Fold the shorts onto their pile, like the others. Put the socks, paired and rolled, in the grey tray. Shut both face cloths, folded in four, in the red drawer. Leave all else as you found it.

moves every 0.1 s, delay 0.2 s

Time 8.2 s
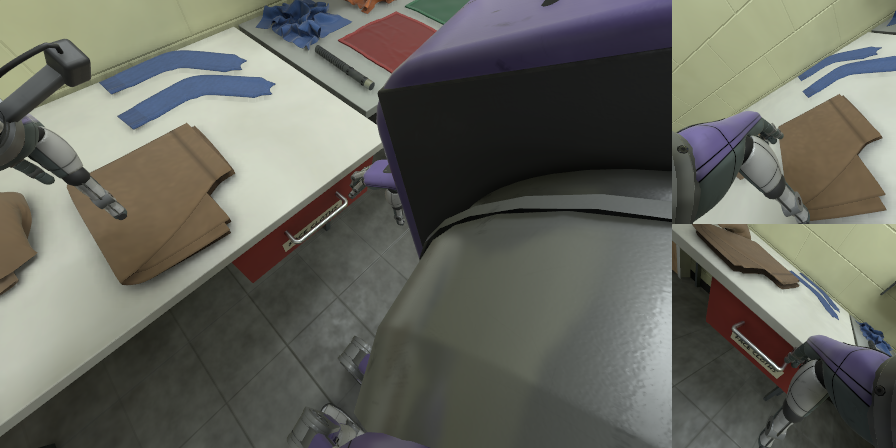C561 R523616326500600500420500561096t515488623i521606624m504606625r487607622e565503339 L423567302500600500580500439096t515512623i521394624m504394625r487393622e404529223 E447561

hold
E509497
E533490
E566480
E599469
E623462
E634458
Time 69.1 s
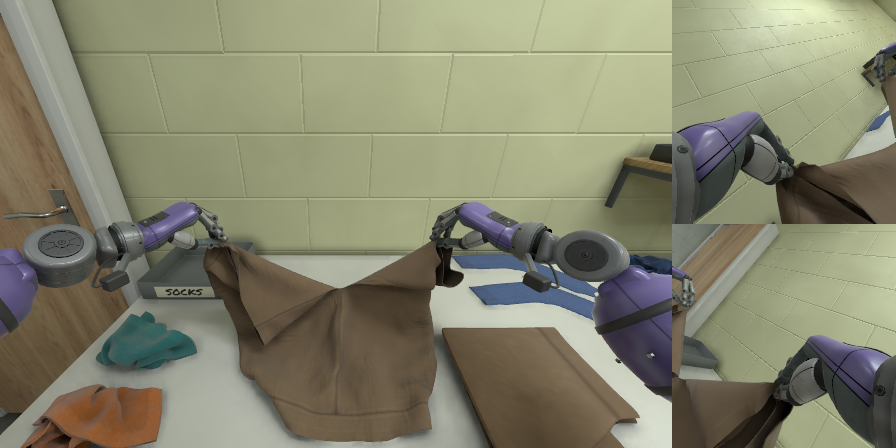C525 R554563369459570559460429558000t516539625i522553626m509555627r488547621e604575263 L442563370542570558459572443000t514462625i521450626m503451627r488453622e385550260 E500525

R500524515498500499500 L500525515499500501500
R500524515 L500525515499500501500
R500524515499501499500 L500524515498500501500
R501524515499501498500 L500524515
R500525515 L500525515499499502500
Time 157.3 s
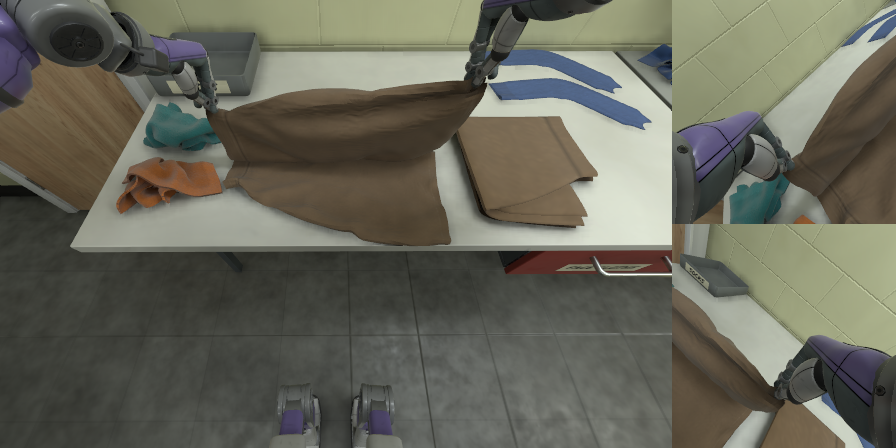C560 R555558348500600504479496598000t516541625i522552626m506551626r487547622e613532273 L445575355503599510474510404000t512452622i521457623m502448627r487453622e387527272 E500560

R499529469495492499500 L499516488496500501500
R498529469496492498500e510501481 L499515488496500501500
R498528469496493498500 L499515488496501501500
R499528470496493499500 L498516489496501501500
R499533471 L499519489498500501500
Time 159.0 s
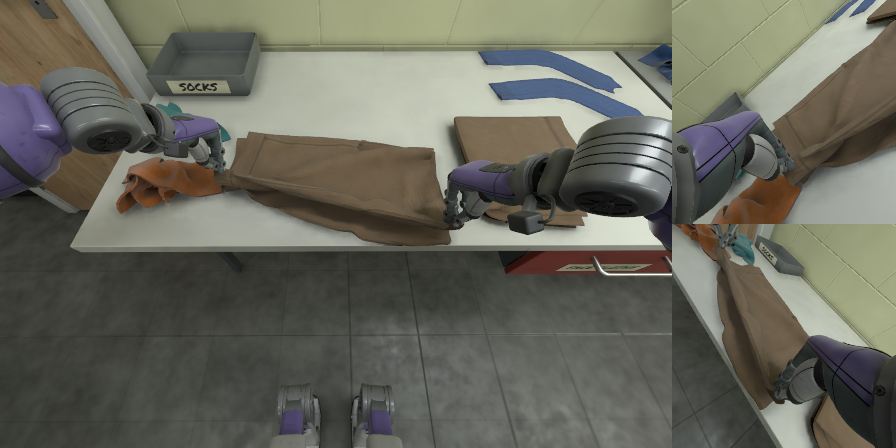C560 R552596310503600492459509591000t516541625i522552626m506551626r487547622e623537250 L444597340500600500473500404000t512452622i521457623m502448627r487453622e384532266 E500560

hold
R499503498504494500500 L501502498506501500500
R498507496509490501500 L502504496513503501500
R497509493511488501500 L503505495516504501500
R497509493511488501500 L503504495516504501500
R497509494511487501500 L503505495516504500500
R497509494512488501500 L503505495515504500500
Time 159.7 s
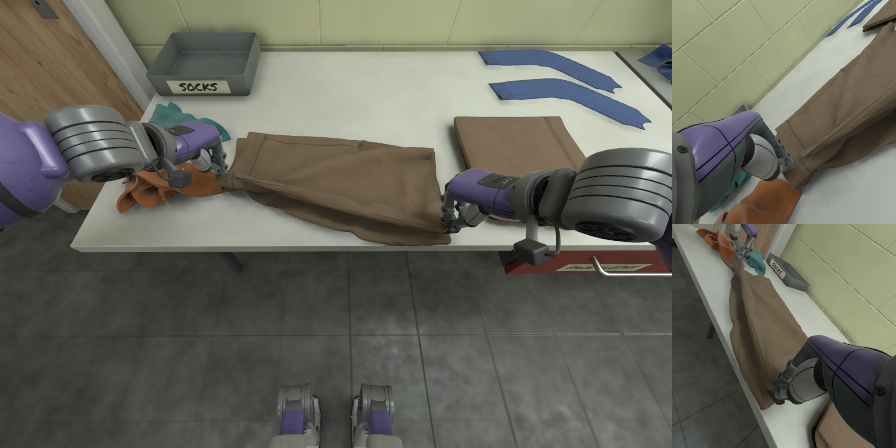C560 R551598309503600505447497585000t516541625i522552626m506551626r487547622e624537246 L445598340499598518469517406000t512452622i521457623m502448627r487453622e382534262 E500560

R498507494514493501500 L502505496514503500500
R499505494516498500500 L501505497513501500500
R500504495517500500500 L500505498512500501500
R500504496518499500500 L500505498512500501500
R500505496518499500500 L501506498512500500500
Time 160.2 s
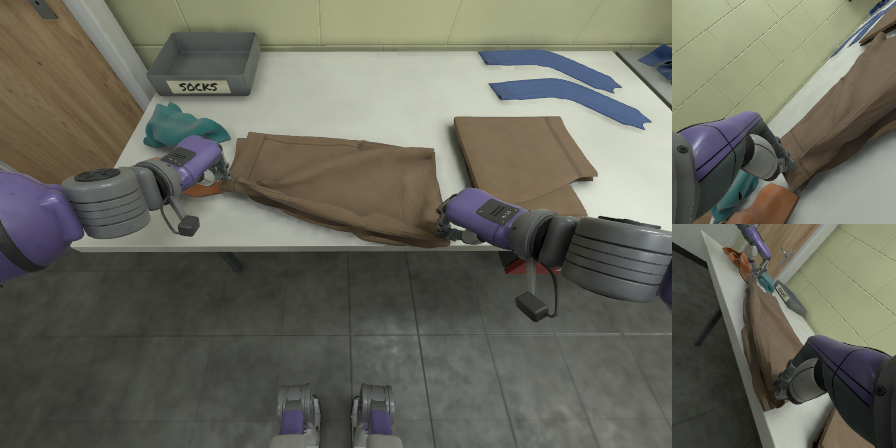C560 R550602307501595530437477574000t516541625i522552626m506551626r487547622e626535239 L446601338500591543466540415000t512452622i521457623m502448627r487453622e380540255 E500560

R500505496518500500500 L500506498512500500500
R500505496518500500500 L500506498512500500500
R500504497517500500500 L500505499511500500500e502507500
R499502498511499500500 L500503499507501500500
hold
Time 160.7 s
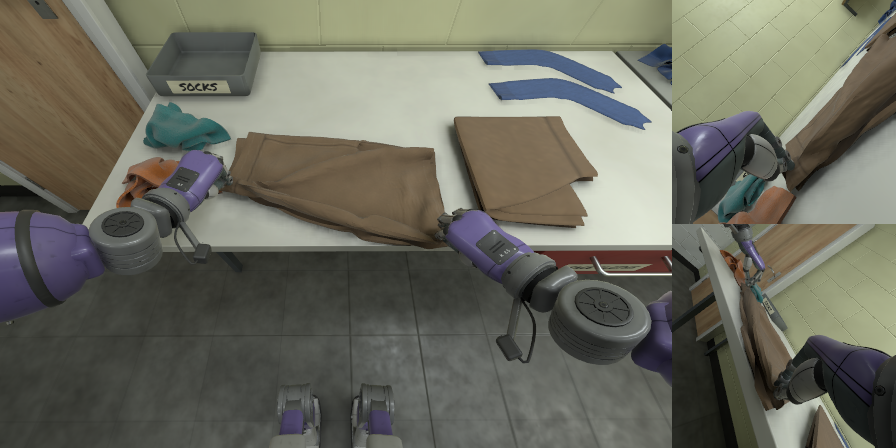C560 R550604305501581559436455563000t516541625i522552626m506551626r487547622e626538236 L446603338500579561466557425000t512452622i521457623m502448627r487453622e380545253 E500560

R500500500501500500500
hold
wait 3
L500500501
R500500501 L500501501
hold
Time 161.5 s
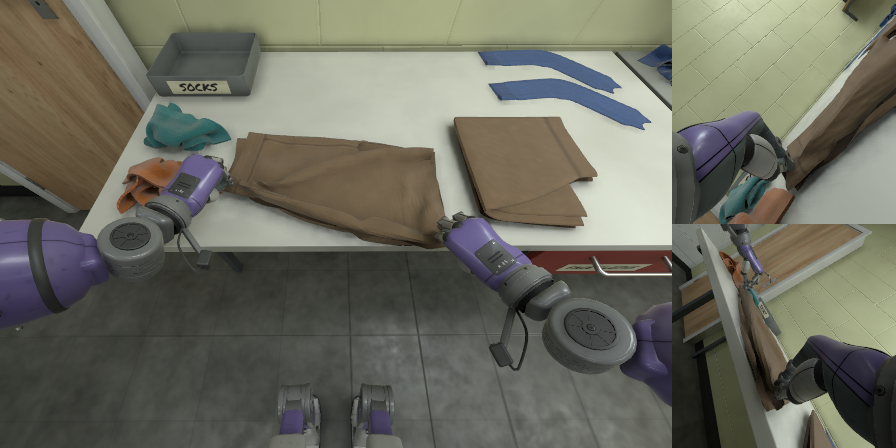C560 R550605305500577564436451559000t516541625i522552626m506551626r487547622e626540235 L446604338501577564465560428000t512452622i521457623m502448627r487453622e381546253 E500560

hold
hold
Rt504538479i497477488m499489493r500502500 Lt508472484i498515492m503514492r500498500
Rt501518491i499492496m499500497r500508500 Lt505491495i500496500m502502496r500492500
Rt500493498i499510499m499513500r499518500 Lt503514502i501483502m501487500r499482500
Rt499484499i499516500m501515500r500520500 Lt502523503i501479502m500485498r500481500
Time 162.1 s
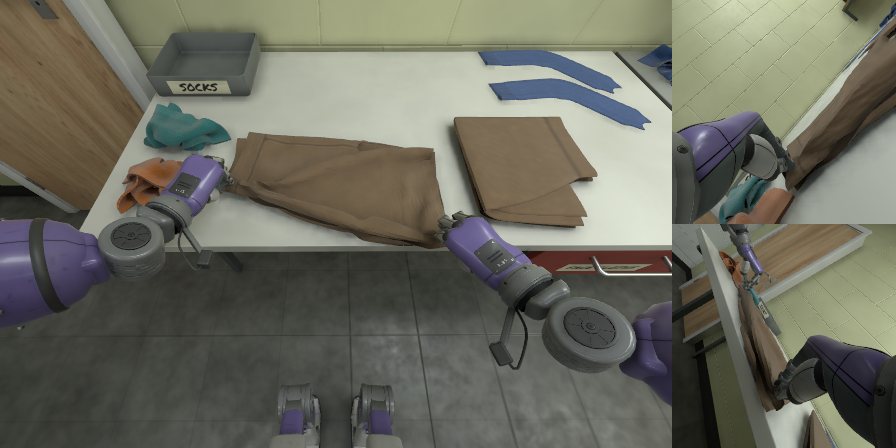C560 R550605306500577564436451559000t516541625i522552626m503550625r488548622e626540235 L446604338501577564465560428000t512452622i521456624m504448627r488452622e381546253 E500560

Rt499481500i499518499m501518501 Lt503528504m501485498
Rt499486501i500511500m500509501 Lt502517502i499484501m500492499r501493500
Rt500496501i500502500 Lt501505500i499494500m500498500
Li499498500r500499500
Ri500498500m500499500
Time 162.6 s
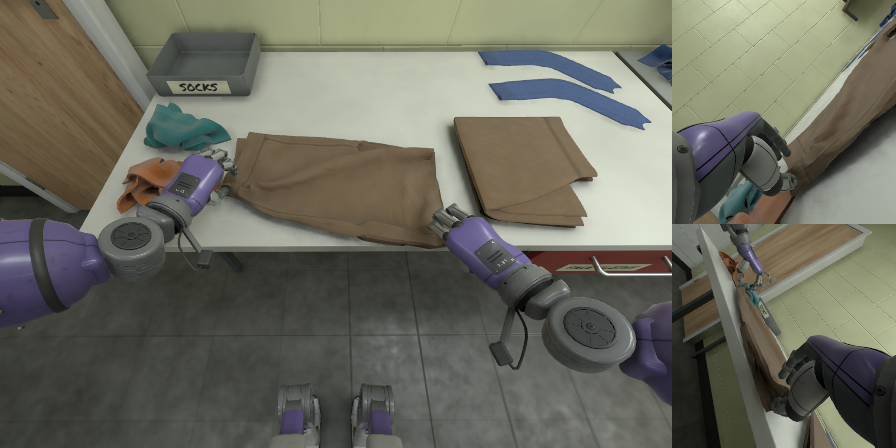C560 R550605306500577564436451559031t515524624i521571625m504569625r487569622e626540235 L446604338501577564465560428031t515476624i521431626m504430625r488431622e381546253 E500560

hold
R502498500498499499500t500497500i500503500m500502500r500503500 L500497498t500502500i500497500m500497500r500497500
R504494498494497499500t500497500 L500492495
R506491497491495499500 L500487493
R506490497489495500500 L500486491
R506490497489495500500 L500486491t500501500
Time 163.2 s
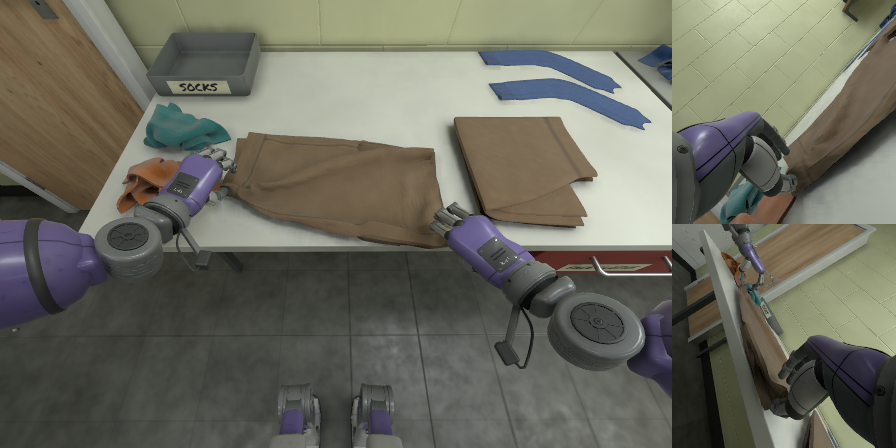C560 R551604305500579561435454560033t515523625i521571626m504571626r487571622e626537235 L446602337501577564465560428033t515477624i521429626m504429625r488429622e380545252 E500560

R506490497490495499500 L500487492
R510488501490496499500t500496500i500504500m500505500r500504500 L496487495497501501500t500506500i500495500m500495500r500495500
R517485508489498499500t500494500i500506500m500507500r500506500 L490486498492503502500t500506500i500494500m500494500r500494500
R523482513489500499500 L486485501489505502500
R524482514490501500500r500503500e497467503 L485485502488506502500
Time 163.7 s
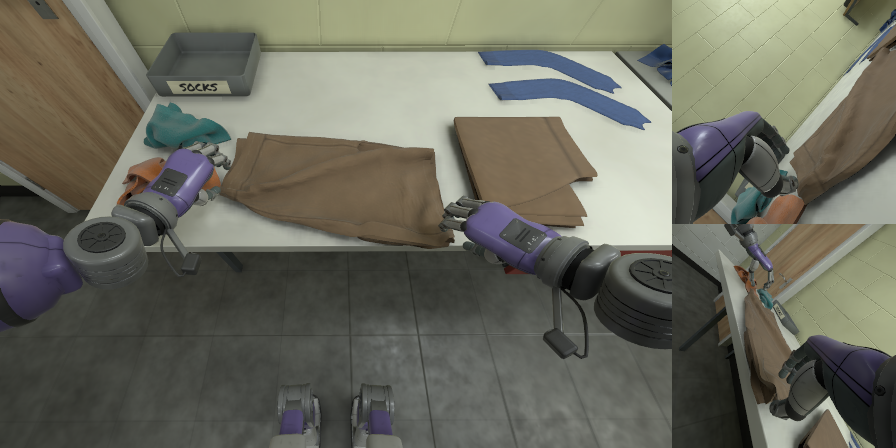C560 R555599303496589544429466561036t515521625i521573626m504572626r487573622e627526230 L445595333500578563464559427037t515479624i521427626m504427625r488427622e378541248 E500560

R524483514490501500500e494457512 L485486502487506502500t500501500
R523482515490501499500e487447522 L485486502487506502500
R521482516491501499500 L486486503488506502500
R521483515490501500500 L486486503488506502500
R523482515490501500500 L485485503487506502500
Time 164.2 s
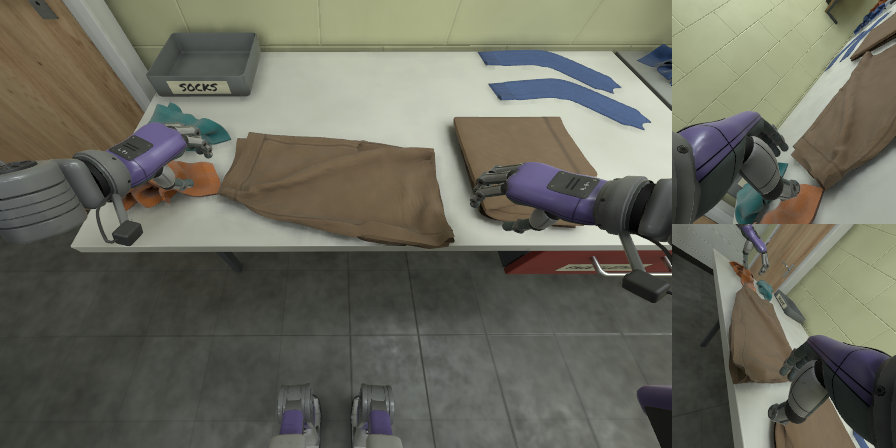C560 R568589310498596527429480567047t515516625i521578626m504578626r487578622e624505234 L438588333502590544454540421046t515484624i521422626m504422625r488422622e375531241 E500560

R523482516490501499500e451446541 L485487502487506502500
R526480517489501499500e450458538 L485485502486507502500
R526480517488501499500e458474532 L485485502485507502500
R519486512491500499500e474487519 L484484502484508502500
R509493505496500499500 L484483502484508502500
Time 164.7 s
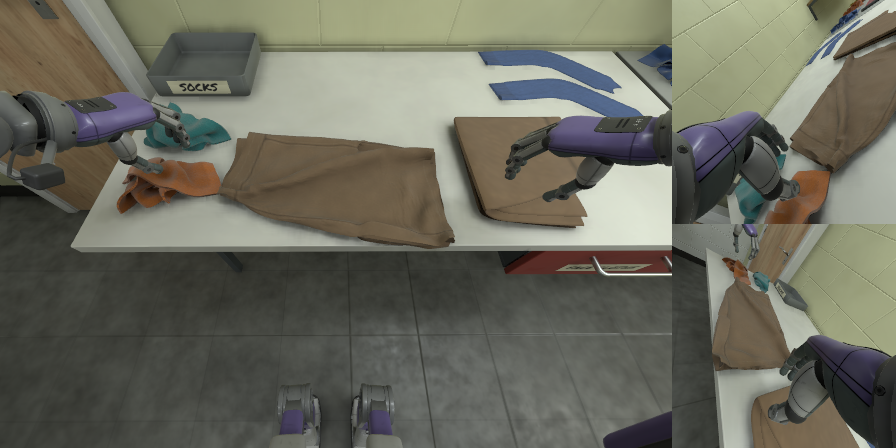C560 R580580317499600508430494571047t515516625i521578626m504578626r487578622e601474255 L429580334502598522444519419047t515484624i521422626m504422625r488422622e375528242 E500560

L490488501489506502500
L496494500
hold
hold
hold
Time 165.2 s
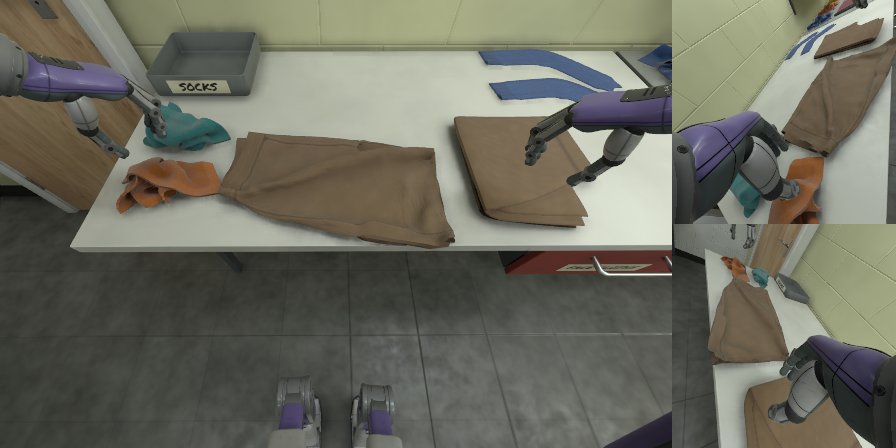C560 R585576320500600500430500571047t515516625i521578626m504578626r487578622e594470261 L423573334500600500435500424047t515484624i521422626m504422625r488422622e377527249 E500560

B500498500
B501495500
B501490500
R501501500 L501500500499500500500 B500485500
B500480500
L501499500500500500500 B500476500
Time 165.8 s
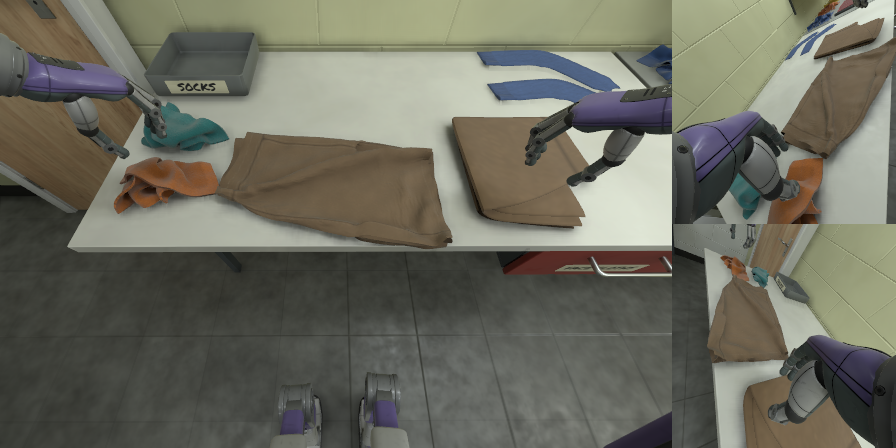C560 R585575320500600500430500571047t515516625i521578626m504578626r487578622e595470260 L423574334500600501435500424047t515484624i521422626m504422625r488422622e377527249 E500560

B501473501
B501469501
B501466501
B500465500
B500464500
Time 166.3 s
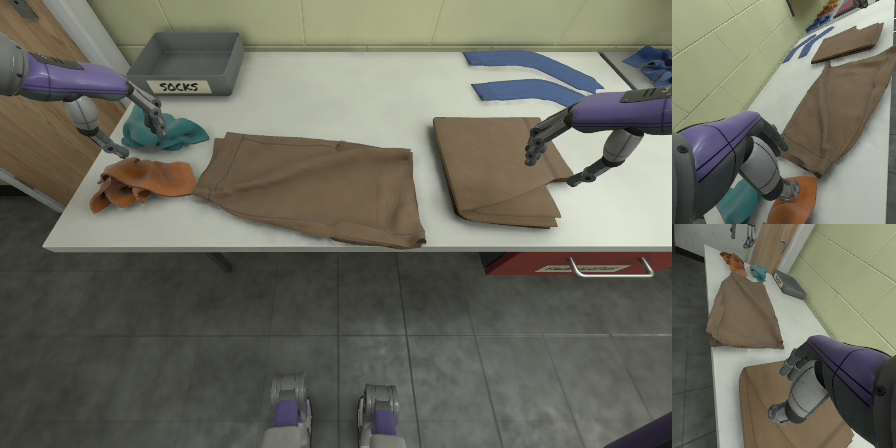C560 R585576320500600500430500571047t515516625i521578626m504578626r487578622e595470260 L423574334500600500435500424047t515484624i521422626m504422625r488422622e377527249 E500560

B501463500
B501462501
B501463501
B501464501
B500465500
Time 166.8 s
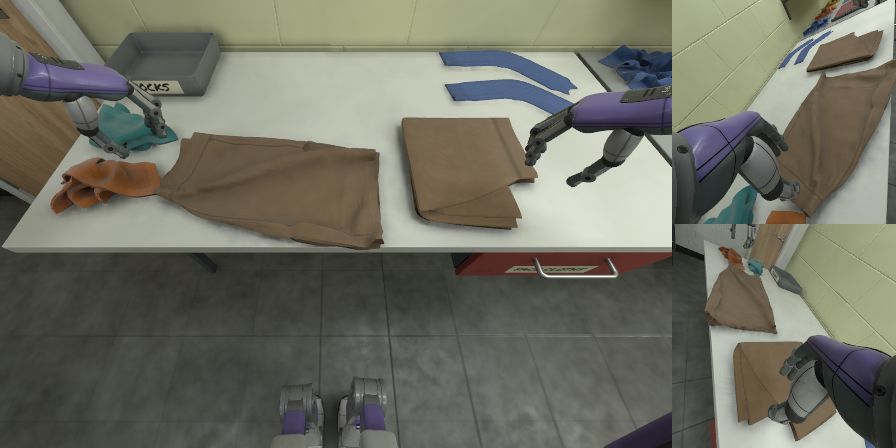C560 R585576320500600500430500571047t515516625i521578626m504578626r487578622e595470260 L423573334500600500435500424047t515484624i521422626m504422625r488422622e377527249 E500560

B500468500
B501471500
B501475500
B500479500
B500484501
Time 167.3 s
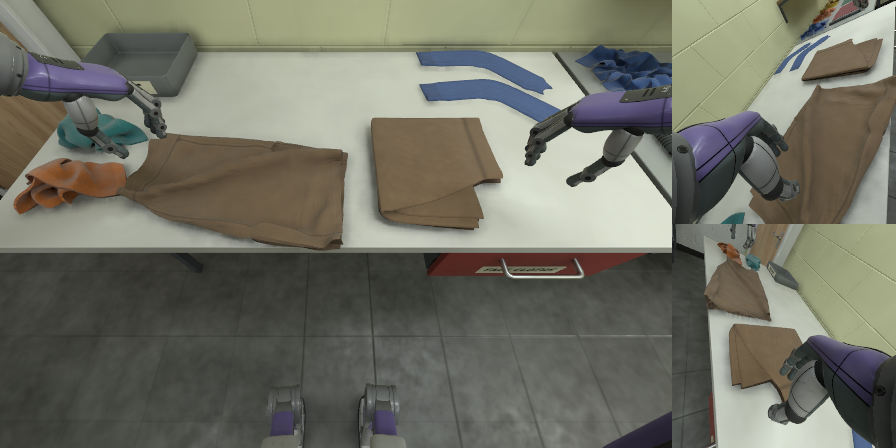C560 R585576320500600500430500571047t515516625i521578626m504578626r487578622e594470261 L423573334500600500435500424047t515484624i521422626m504422625r488422622e376527249 E500560

B500488501
B500493500
hold
hold
hold
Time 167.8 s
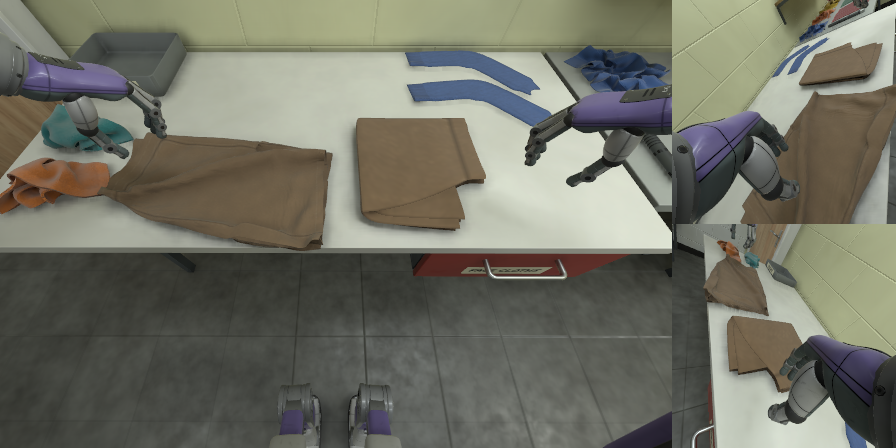C560 R585576320500600500430500571047t515516625i521578626m504578626r487578622e594470260 L423573334500600500435500424047t515484624i521422626m504422625r488422622e376527249 E500560

E500494
E500484
E500477
E500481
hold
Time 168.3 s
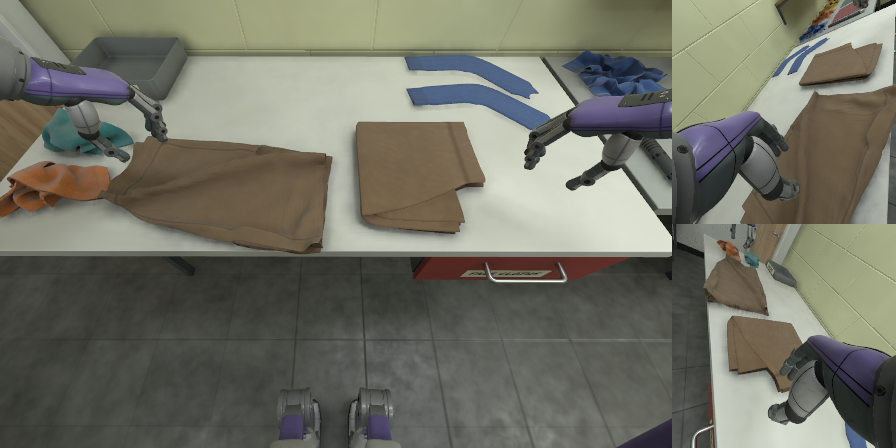C559 R585576320500600500430500571047t515516625i521578626m504578626r487578622e595471260 L423574333500600500435500424047t515484624i521422626m504422625r488422622e377527249 E500559

hold
hold
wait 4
R501500500500501500500
R504499501501502501500
R508497502503504502500
